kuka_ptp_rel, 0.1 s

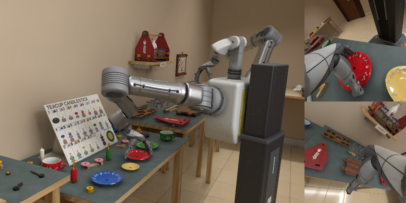R joints 7 145 -31 107 -21 29 155, 502 -486 331, 0 0 -100, 100 0 0, 104, tips 9 -10 133, 25 112 135, 7 113 135, -11 113 131. L joints 79 87 -102 133 121 -40 -70, 394 275 14, -3 -1 -100, 27 96 -2, 104, tips 8 16 129, 26 -121 129, 6 -123 127, -11 -122 126. Torso joints 556. Base. Camera -585 1363 570, 63 -76 -19, -76 -65 5

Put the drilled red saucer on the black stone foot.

R: PTP_REL {A1 -0.10, A2 -0.02, A3 0.07, A4 -0.05, A5 0.01, A6 0.00, A7 0.00}
L: PTP_REL {A1 1.10, A2 -0.81, A3 1.05, A4 -0.12, A5 0.71, A6 -0.98, A7 1.22}
